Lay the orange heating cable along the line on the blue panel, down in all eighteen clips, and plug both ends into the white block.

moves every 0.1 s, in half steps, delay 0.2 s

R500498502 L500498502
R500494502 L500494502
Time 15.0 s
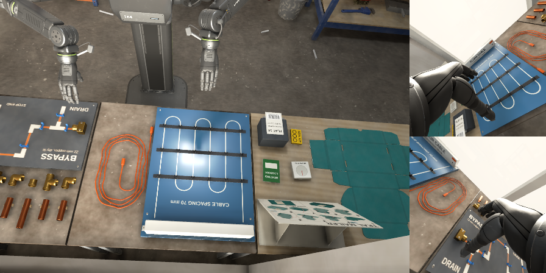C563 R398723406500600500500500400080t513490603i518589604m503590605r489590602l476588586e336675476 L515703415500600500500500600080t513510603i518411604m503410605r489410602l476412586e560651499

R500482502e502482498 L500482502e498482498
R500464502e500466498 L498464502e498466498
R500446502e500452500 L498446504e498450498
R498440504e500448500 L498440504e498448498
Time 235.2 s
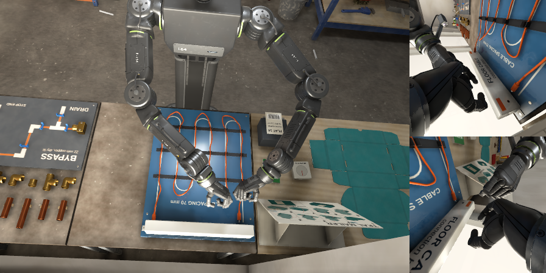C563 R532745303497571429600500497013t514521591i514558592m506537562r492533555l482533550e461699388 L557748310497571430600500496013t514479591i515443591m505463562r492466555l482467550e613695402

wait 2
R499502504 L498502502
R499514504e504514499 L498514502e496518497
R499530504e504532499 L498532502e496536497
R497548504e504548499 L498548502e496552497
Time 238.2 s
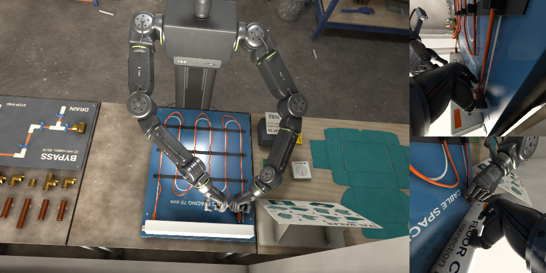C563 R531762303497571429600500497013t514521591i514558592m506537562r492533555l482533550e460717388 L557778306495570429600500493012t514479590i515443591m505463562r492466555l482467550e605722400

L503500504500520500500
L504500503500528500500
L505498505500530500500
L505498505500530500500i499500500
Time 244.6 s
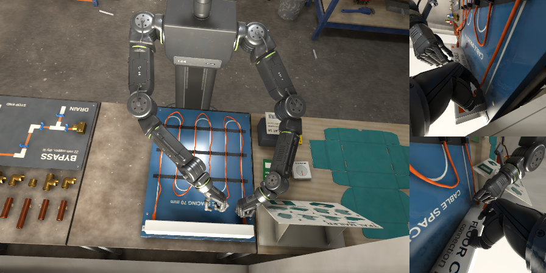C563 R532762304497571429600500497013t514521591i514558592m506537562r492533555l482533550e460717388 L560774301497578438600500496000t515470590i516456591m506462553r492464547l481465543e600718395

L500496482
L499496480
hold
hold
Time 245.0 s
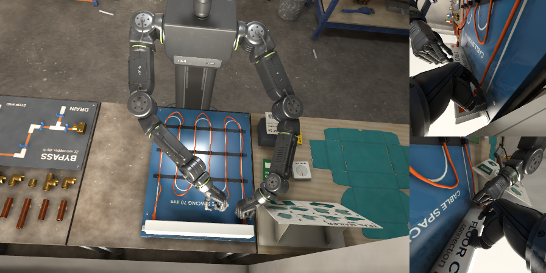C563 R532762304497571429600500497013t514521591i514558592m506537562r492533555l482533550e460717388 L560774300497578438600500496000t516470590i516456591m506462553r492464547l481465543e597718394

hold
hold
L500496482
L499496478
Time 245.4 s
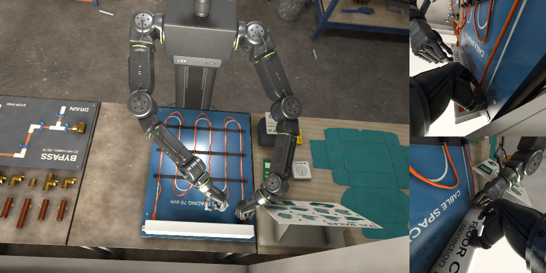C563 R532762304497571429600500497013t514521591i514558592m506537562r492533555l482533550e460717388 L560774300497578438600500496000t517469589i516456591m506462553r492464547l481465543e596719393

hold
hold
hold
hold
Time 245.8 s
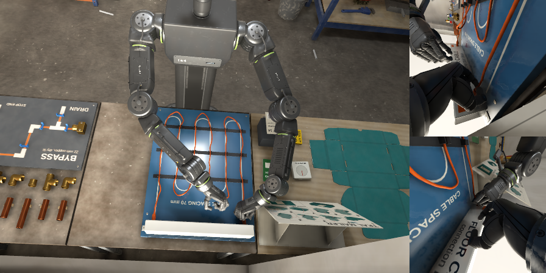C563 R532762304497570429600500497013t514521591i514558592m506537562r492533555l482533550e460717388 L560774299497578438600500495000t518469588i516455590m506462553r492464547l481465543e594719392

L502494486
L502494488
L503494492
L501494496
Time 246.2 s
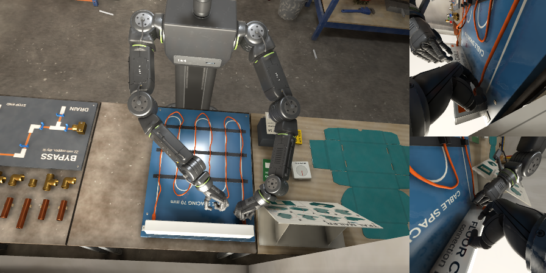C563 R531762304497571429600500497013t514521591i514558592m506537562r492533555l482533550e461717388 L560774299497578438600500495000t518469588i516455590m506462553r492464547l481465543e594719392

L502494500
L500494502
L501496504
L501496506
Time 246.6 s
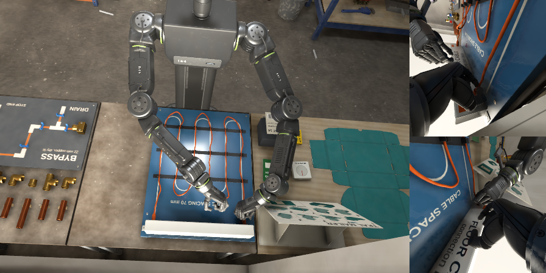C563 R531762303497571429600500497013t514521591i514558592m506537562r492533555l482533550e460717388 L560774300497578438600500496000t517469589i516455591m506462553r492464547l481465543e597719393

hold
hold
hold
L500494502506500499500
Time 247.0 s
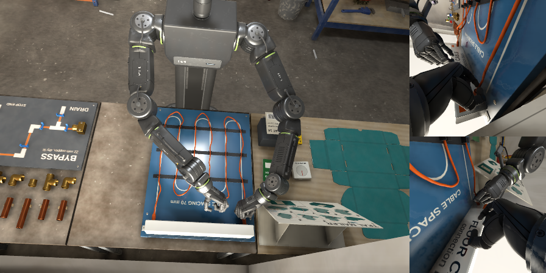C563 R531763303497571429600500497013t514521591i514558592m506537562r492533555l482533550e460717388 L560774300497578438600500496000t517469590i516455592m506462553r492464547l481465543e599718394

L502490500510500499500
L502490498510500499500
L501492494
L501494490
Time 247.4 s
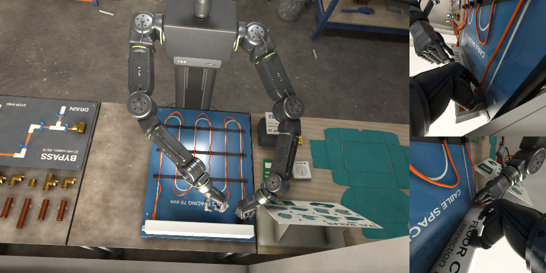C563 R531763303497571429600500497013t514521591i514558592m506537562r492533555l482533550e460717388 L561773300498580441600500496000t517469590i516455592m506462553r492464547l481465543e598718394

L500494488
L500494484
L500494482
L501496480
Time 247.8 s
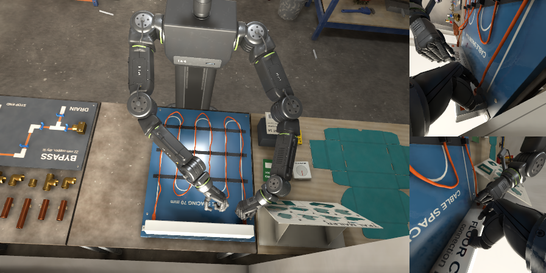C563 R532762304497571429600500497013t514521591i514558592m506537562r492533555l482533550e460717388 L561773300498582442600500495000t517469590i516455592m506462553r492464547l481465543e596717392

L500496484
hold
hold
L500494486
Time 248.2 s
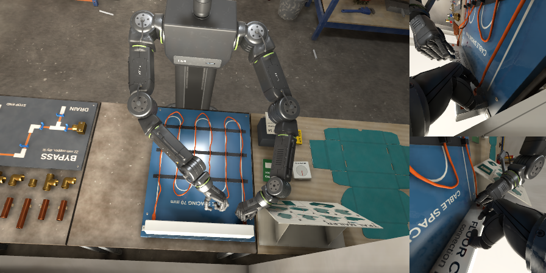C563 R532762304497571429600500497013t514521591i514558592m506537562r492533555l482533550e460717388 L561773299497582442600500495000t517469589i516455592m506462553r492464547l481465543e593717391

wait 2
L501494490
L499494494
L500496498
L498496502
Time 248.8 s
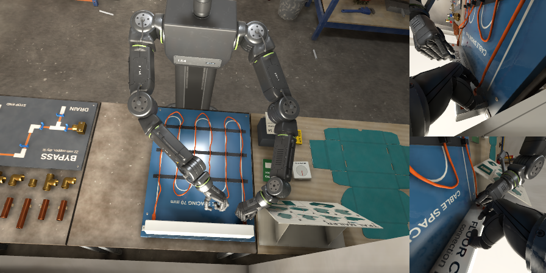C563 R532762304497571429600500497013t514521591i514558592m506537562r492533555l482533550e460717388 L561773299497582442600500495000t517469589i516455592m506462553r492464547l481465543e593717391

L497498506e510494503
L497498510
hold
hold
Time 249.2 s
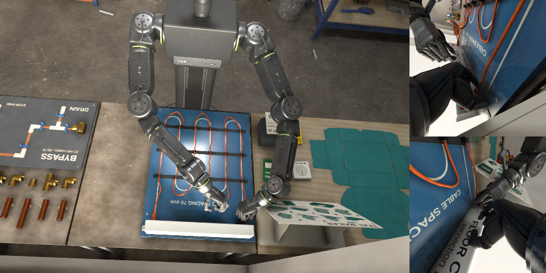C563 R531763303497571429600500497013t514521591i514558592m506537562r492533555l482533550e460717388 L561773299498581442600500496000t517469590i516455592m506462553r492464547l481465543e595717392

Lt499493497i502509495
Lt498496498i501507496
Li501506497
Lm500500501r500500501l500500501
Lt498499499i500501498m500500502
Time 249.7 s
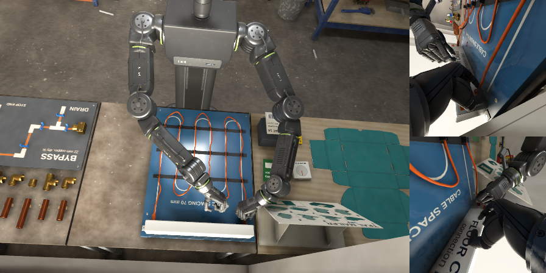C563 R531763303497571429600500497013t514521591i514558592m506537562r492533555l482533550e460717388 L561773300498581442600500496000t517469590i515455593m506462553r492464547l481465543e597716392

Lt498505500i499494499m500501506r500502505l501501504
Lt499508501i499489499m500501505r500502507l501502506
Lt499509502i499488499m499501507l500501503
Lt500506500i499492500l500500501
Lr500500502l500500501
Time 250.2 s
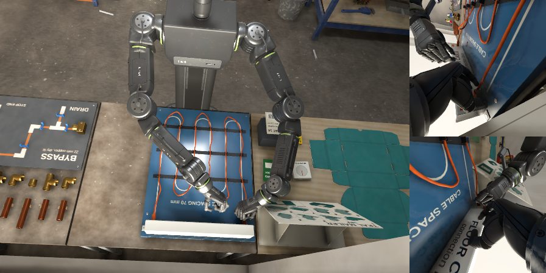C563 R532763303497571429600500497013t514521591i514558592m506537562r492533555l482533550e460717388 L561773300498581442600500496006t515475591i515448592m506463558r492466553l482467548e597716393

Lt500500499l501501502
L499496504
L497488510l500500501
L498476514
L498460514
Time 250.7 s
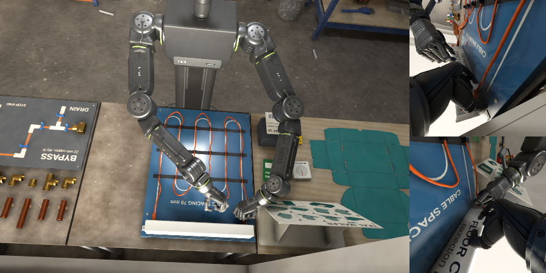C563 R532763303497571429600500497013t514521591i514558592m506537562r492533555l482533550e460717388 L561773300498581442600500496012t514478590i514442592m505464562r492466556l482468549e597716393

R493496507 L500450512
R471490524504500499500 L498452518502500500500
R443482544508500499500 L498464529506500499500
R418476563512498498500 L497476539508500499500
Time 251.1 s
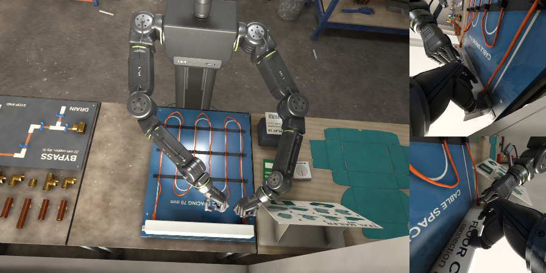C563 R531762303497571429600500497013t514521591i514558592m506537562r492533555l482533550e460717388 L561768302498581442600500496012t514478590i514442592m505464562r492466556l482467550e602713394

R405472573512498498500 L498482545510500501500
R399470578514498500500 L498490547510500501500
R399472578514498500500 L500494546510500501500e526482517
R399472578516498500500 L500496546510500501500e524484515
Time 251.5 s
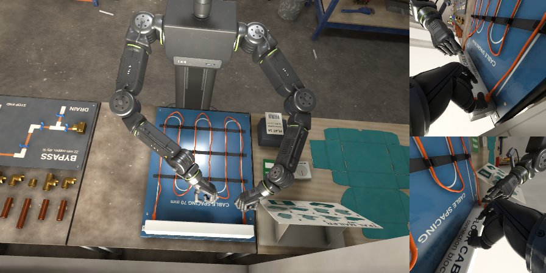C563 R520759312498574433600500497013t514521591i514558592m506537562r492533555l482533550e442717389 L561763307498584445600500496012t514478590i514442592m505464562r492466556l482467550e608710397

R399472578514498500500 L498498547510500501500
R399470578514498500500e400470550 L498498549510500499500
R399472578514498500500e403468557 L498498547510500499500
R399472578516498500500e407466563 L498498547510500499500
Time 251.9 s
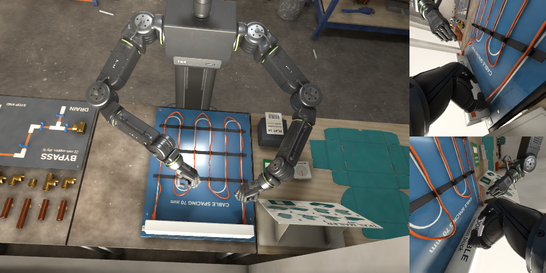C563 R503754326499579439600500498013t514521591i514558592m506537562r492533555l482533550e421715396 L561762315498587450600500497012t514478590i514442592m505464562r492466556l482467550e613707401

R399472578516498500500 L500500546510500501500
R401472576516498500500 L500502546510500501500
R405472573514498500500 L500504544510500501500
R414476568514498500500 L499504540510500501500
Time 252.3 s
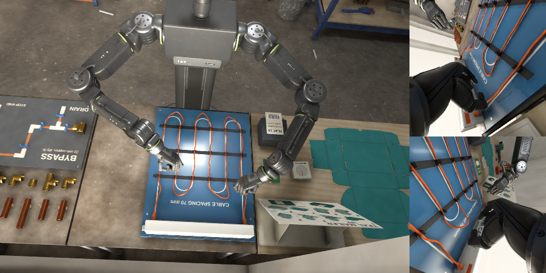C563 R485750339500584446600500499013t514521591i514558592m506537562r492533555l482533550e404709407 L561762323499589455600500497012t514478590i514442592m505464562r492466556l482467550e617705404

R425480558512500500500 L499504534508500499500
R442484546510500501500 L502504528506500499500
R458488534 L501504520504500499500
R474492520 L500502512
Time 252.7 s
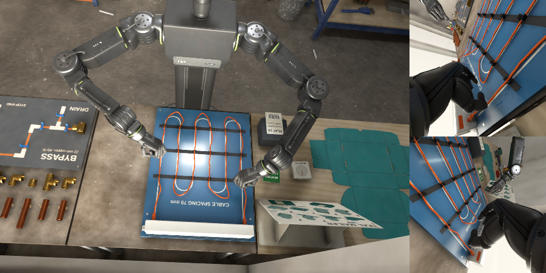C563 R470745351500588452600500500013t514521591i514558592m506537562r492533555l482533550e393704420 L561763331499592460600500497012t514478590i514442592m505464562r492466556l482467550e620705407

hold
hold
hold
hold
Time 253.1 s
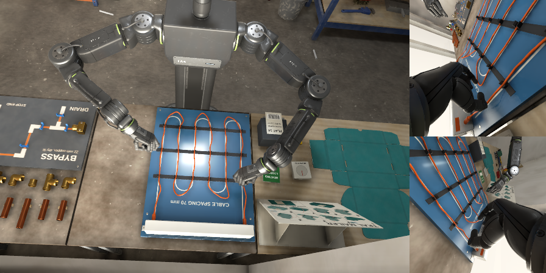C563 R464744355500589454600500500013t514521591i514558592m506537562r492533555l482533550e389702426 L561764333499592462600500497012t514478590i514442592m505464562r492466556l482467550e621705408

hold
hold
R502500502 L502498502
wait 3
R518508516504500499500t500503500i500497500 L504516501504494499500
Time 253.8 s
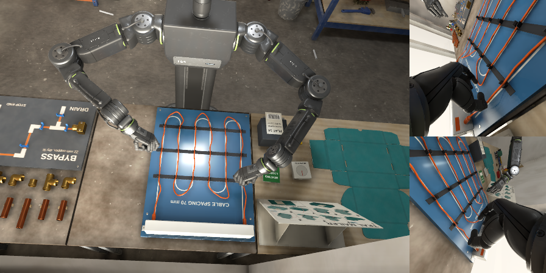C563 R465744355500589454600500500013t514521591i514558592m506537562r492533555l482533550e389702426 L561764333499593462600500497012t514478590i514442592m505464562r492466556l482467550e621705408

R539518533508500501500t500505499i500495500 L508532499506486501500
R564530554514500500500 L508542499506484501500
R580538568516500500500t500503500i500495500 L508542499506486501500
R591544579518502500500i500495500e527522462 L504536501
R596546584520502499500t500501500i500495500e535530457 L502530502
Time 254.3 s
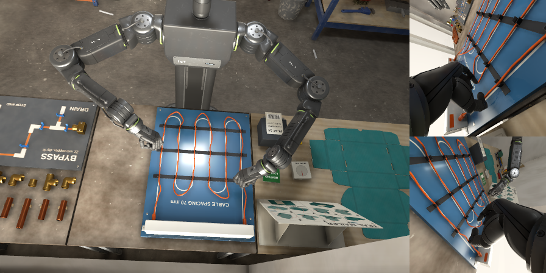C563 R470747360500591458600500500008t514525590i515554592m506537562r492533555l482533550e391704424 L562768333501594465600500503012t514478590i514442592m505464562r492466556l482467550e620706408

R598546586520502499500t500502500i500495500 L500526502
R598546586520502499500t500503500i500495500 L500522502
R598540588520502499500t500503500i500495500 L498514502
R598532586520502499500t500504500i501495500
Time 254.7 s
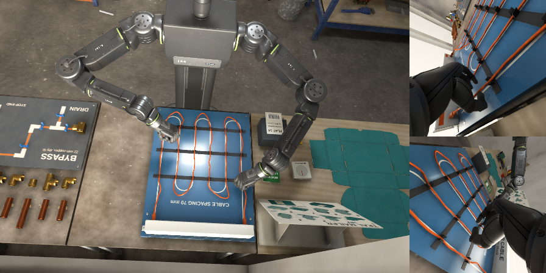C563 R486755374499595469600500499003t514527590i515548592m506537562r492533555l482533550e396709417 L563775332502594467600500507012t514478590i514442592m505464562r492466556l482467550e619709407

R589532579518502500500t500504500
R575534567516500498500t500504500i500498499 L500498502
R555534551512500498500t500504500
R537532535508500499500t500505499
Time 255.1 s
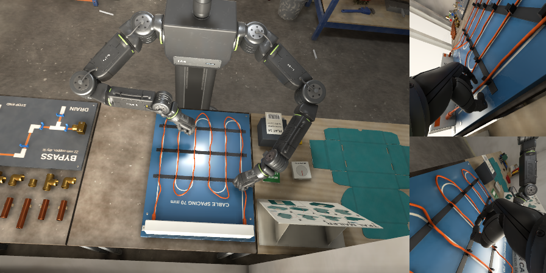C563 R503762389499598481600501498000t514531591i516543592m506537562r492533555l482533550e408719408 L563777332502594467600500506012t514478590i514442592m505464562r492466556l482467550e619710407

R519522522t500500499i500499499
Rt501502498i501496498m500500499r500500499l500500499
Ri501496498m500500498r500500498l500500498
Rm500500497
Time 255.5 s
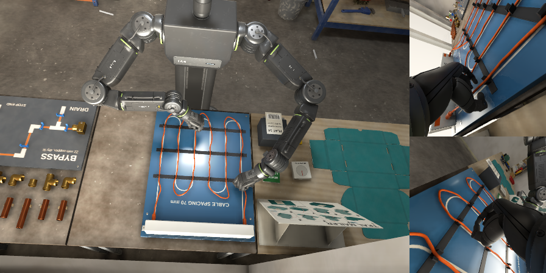C563 R512768396499599486600501497000t514534591i516543592m506537562r492533555l482533550e415725406 L563777332502594467600500506012t514478590i514442592m505464562r492466556l482467550e619710407

Rr500500498l500500498
Rm500500498r500501498l500501498
Rm500500498
Lt500495500i500505500
hold
Rr500500499 Lt500496500i501505500
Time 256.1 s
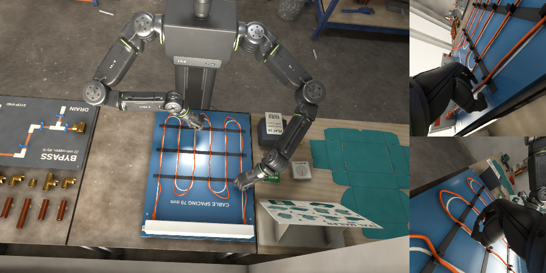C563 R512768396499599486600500497000t515533590i517542591m506537558r492534552l482533547e415726406 L563777332502594467600500506012t514478590i514442592m505464562r492466556l482467550e619710407

R500498502 Li501505500
Lt500499500i501505500
Rt500502499i500498499 Lt500499500i500505500
Lt500498500i500506500
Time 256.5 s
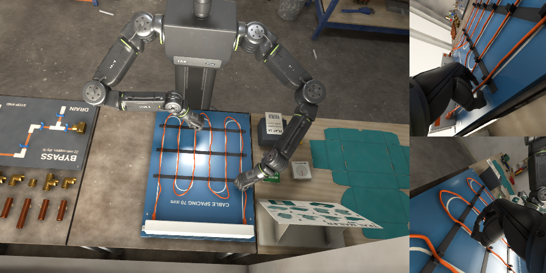C563 R512768396499599486600500497000t515533590i517542591m506537557r492534551l482534546e415726406 L563777332502594467600500506005t514474590i515447592m505464562r492466556l482467550e619710407

Lt500497500i500506500
Lt500497500i501506499
Lt500496500i501506499
Lt500496500i501506498
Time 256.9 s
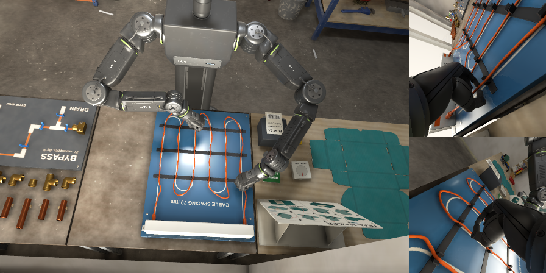C563 R512768396499599486600500497000t514533590i516542591m506537557r492534551l482534546e415726406 L563777332502594467600500506000t514472591i515454593m505464562r492466556l482467550e619710407

Lt500495500
Lt500498499i500503498
Ri501499499 Lt501495497i502507496m500500499r500500499
Lt501491495i502510493m500500497r500500497l501500498
Rt500501499 Lt501490494i502511492
hold
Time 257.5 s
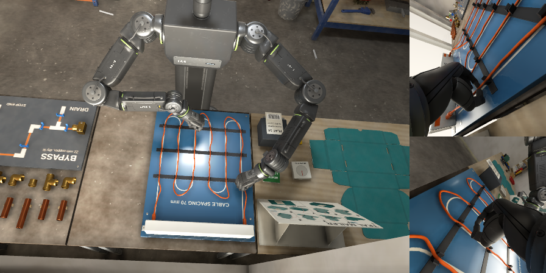C563 R512768396499599486600500497000t514533590i516542591m506537557r492534551l482534546e415726406 L563777332502594467600500506000t514470591i516456593m505464562r492466556l482467550e619710407

Lt501490495m501500497r500500498l501500498
Li502510493r500500498
Ri500498499 Lm500500497r500500498l500500498
Rt501502499 Lm500500497r500500498l500500498
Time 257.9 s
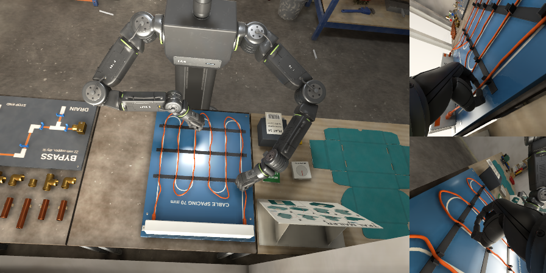C563 R512768396499599486600500497000t514533590i517542591m506537557r492534551l482534546e415726406 L563777332502594467600500506000t515470591i516456592m505464559r492466553l483467547e619710407

Lr500500498
R500508502 L498502502498500498500m500500498r500500498l500500498
R502524500 L496506503496502499500m500499498r500500498l500499498
R502536500 L494510503492502499500r500499498
R502538500 L494508503488502500500
